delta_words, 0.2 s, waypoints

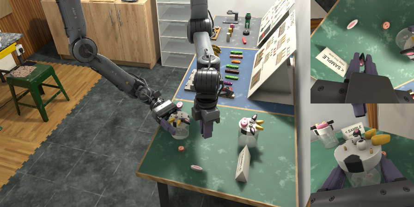R 28 764 826, 62 24 -75, -77 0 -64, 71. L 111 684 700, 0 100 -1, -30 1 95, 15. Base. Camera 806, -6 61 79, 100 9 0

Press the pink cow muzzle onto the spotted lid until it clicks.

R down 1 tipaway 0 close 5 L left 29 up 31 away 31 cw 8 close 15 B500500500
